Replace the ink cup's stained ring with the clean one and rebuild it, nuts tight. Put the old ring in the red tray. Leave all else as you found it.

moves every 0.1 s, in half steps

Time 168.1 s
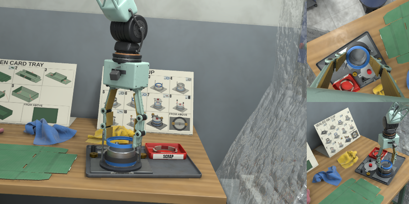C511 R481586550500600499414500552097e428417488

hold
hold
hold
R500506500
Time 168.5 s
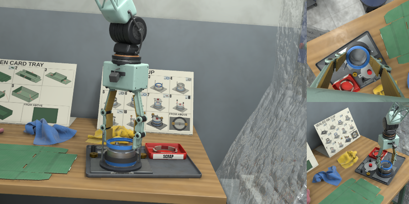C511 R481587550500600500414500552097e428417488

R500512500
R500514500
R500512500
R500510500
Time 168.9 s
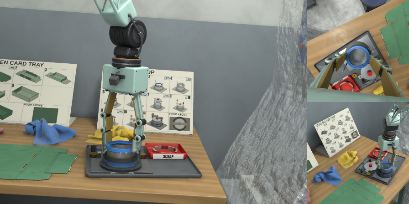C511 R481589550500600500414500552097e429419489

R500512500
hold
R500504498
hold
hold
R500500500
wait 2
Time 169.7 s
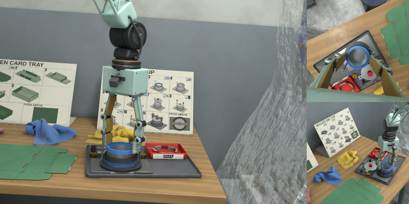C511 R481590550500600500414500552097e429419489

hold
R500500500500500500512
hold
hold
hold
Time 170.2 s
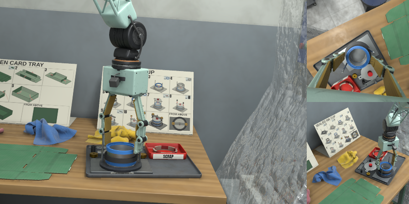C511 R481590550500600500414500552109e429419489

R500496500
R500486500
R498468500500496500460
R497444504500488500460
